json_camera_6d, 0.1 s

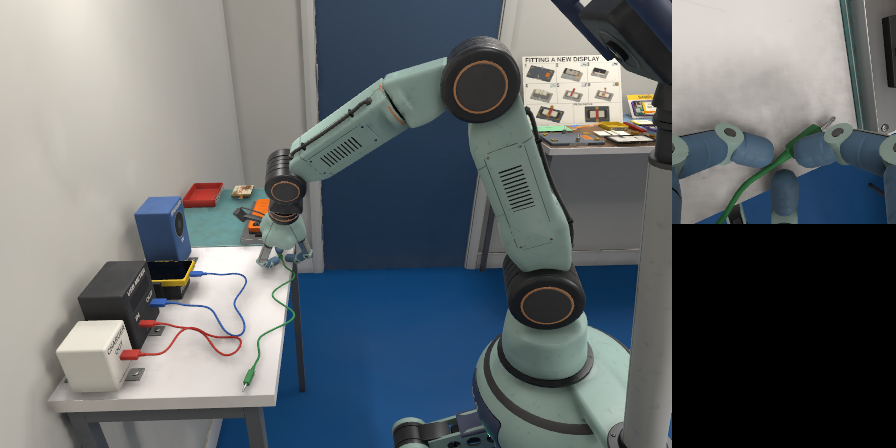R -120 76 955, -13 63 76, 67 -51 54, 16, tips 0 -16 132, 14 8 132, -13 8 132. Base. Camera 516, -2 -88 -47
{"arm": {"position": [-0.120, 0.076, 0.955], "rotation": [-0.735, -0.578, 0.354, 0.665, -0.515, 0.541], "gripper": 0.016, "thumb": [0.000, -0.016, 0.132], "index": [0.014, 0.008, 0.132], "middle": [-0.013, 0.008, 0.132]}, "base": [0.000, 0.000, 0.000]}

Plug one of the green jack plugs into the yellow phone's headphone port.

{"arm": {"position": [-0.121, 0.079, 0.958], "rotation": [-0.736, -0.577, 0.355, 0.665, -0.515, 0.541], "gripper": 0.008, "thumb": [0.000, -0.012, 0.133], "index": [0.010, 0.006, 0.133], "middle": [-0.011, 0.006, 0.133]}, "base": [0.000, 0.000, 0.000]}
